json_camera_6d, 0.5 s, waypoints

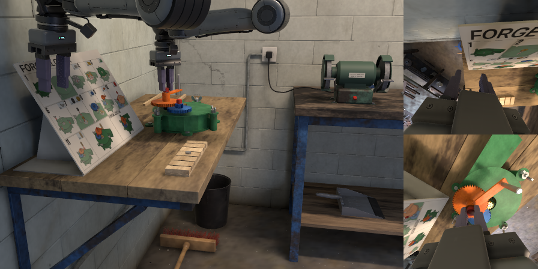R -122 -162 1339, 0 96 29, 84 -15 53, 18. L -338 -115 899, -11 93 34, 43 -26 86, 44. Base. Camera 1217, 0 -96 -29
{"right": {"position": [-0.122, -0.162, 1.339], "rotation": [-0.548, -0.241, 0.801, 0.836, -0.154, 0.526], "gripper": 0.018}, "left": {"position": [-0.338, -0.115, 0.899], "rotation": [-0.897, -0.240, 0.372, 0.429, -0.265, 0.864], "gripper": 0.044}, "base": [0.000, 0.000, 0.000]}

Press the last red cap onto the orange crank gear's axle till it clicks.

{"right": {"position": [-0.122, -0.152, 1.341], "rotation": [-0.548, -0.241, 0.801, 0.836, -0.154, 0.526], "gripper": 0.000}, "left": {"position": [-0.338, -0.115, 0.899], "rotation": [-0.897, -0.240, 0.372, 0.429, -0.264, 0.864], "gripper": 0.044}, "base": [0.000, 0.000, 0.000]}
